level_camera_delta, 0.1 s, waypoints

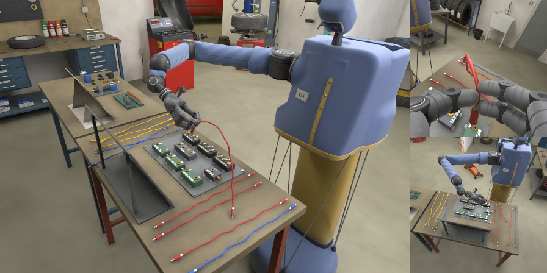R -32 557 1029, 69 47 -55, -51 -22 -83, 0, tips 0 -11 159, 15 8 161, -15 10 160. Base. Camera 830, 1 51 86, 100 -1 0

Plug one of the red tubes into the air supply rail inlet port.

R492578590508505490500t500505497i500496498m500497498 B500501500
